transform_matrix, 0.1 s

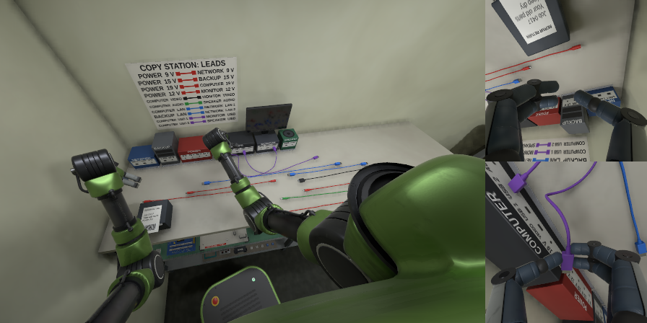R 700 -181 950, 21 -5 -98, -76 62 -20, 9, tips 0 -12 127, 12 13 130, -12 14 130. L 609 232 1047, 23 -19 -96, 63 78 0, 20, tips 0 19 129, 12 -18 130, -12 -18 130. Base. Head -24 50. Camera 104 -31 1601, 58 -26 -77, -41 -91 0
right matrix: -0.613 -0.760 0.214 0.700 -0.784 0.619 -0.047 -0.181 -0.097 -0.197 -0.976 0.950; gripper: 0.009; thumb: 0.000 -0.012 0.127; index: 0.012 0.013 0.130; middle: -0.012 0.014 0.130
left matrix: -0.743 0.629 0.229 0.609 0.601 0.777 -0.188 0.232 -0.296 -0.002 -0.955 1.047; gripper: 0.020; thumb: 0.000 0.019 0.129; index: 0.012 -0.018 0.130; middle: -0.012 -0.018 0.130
base: 0.000 0.000 0.000
head: -0.420 0.874

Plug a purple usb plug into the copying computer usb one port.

right matrix: -0.835 -0.516 0.191 0.675 -0.528 0.849 -0.015 -0.202 -0.154 -0.114 -0.982 0.947; gripper: 0.000; thumb: 0.000 -0.006 0.124; index: 0.012 0.008 0.127; middle: -0.012 0.007 0.127
left matrix: -0.743 0.629 0.229 0.610 0.600 0.777 -0.188 0.232 -0.296 -0.002 -0.955 1.046; index: 0.012 -0.018 0.131
